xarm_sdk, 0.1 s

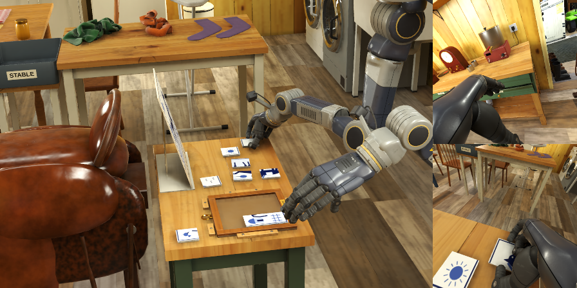R 294 -634 1, 45 -14 -88, -29 -96 0, 29, tips 17 17 107, 17 78 107, 6 44 72, -10 40 64, -21 40 57. L 511 150 235, 30 -26 -92, -95 -13 -28, 96, tips 15 12 123, 21 -106 124, 4 -106 125, -13 -107 122, -28 -104 102. Base. Camera 1104 1203 931, -33 -85 -42, -93 38 -4
right.set_servo_cartesian([294.3, -634.4, 1.4, 179.9, -27.8, -16.8])
right.set_gripper_position(257)
right.move_thumb(16.6, 16.9, 107.0)
right.move_index(16.5, 77.9, 107.5)
right.move_middle(6.4, 43.9, 71.6)
right.move_ring(-9.7, 40.2, 63.9)
right.move_little(-21.0, 39.5, 57.4)
left.set_servo_cartesian([511.1, 149.6, 235.0, -163.2, -16.6, -87.3])
left.set_gripper_position(850)
left.move_thumb(15.1, 12.0, 123.1)
left.move_index(21.1, -105.6, 124.2)
left.move_middle(4.0, -106.2, 125.3)
left.move_ring(-12.5, -106.9, 121.5)
left.move_little(-28.1, -104.4, 102.2)
base.move(0.0, 0.0, 0.0)

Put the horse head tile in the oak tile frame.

right.set_servo_cartesian([294.4, -634.2, 4.7, 180.1, -27.7, -16.9])
right.set_gripper_position(125)
right.move_thumb(16.3, 20.4, 105.9)
right.move_index(17.1, 72.8, 106.4)
right.move_middle(6.4, 43.9, 68.6)
right.move_ring(-9.7, 40.2, 61.0)
right.move_little(-20.5, 39.8, 55.8)
left.set_servo_cartesian([511.4, 149.3, 234.9, -163.2, -16.6, -87.2])
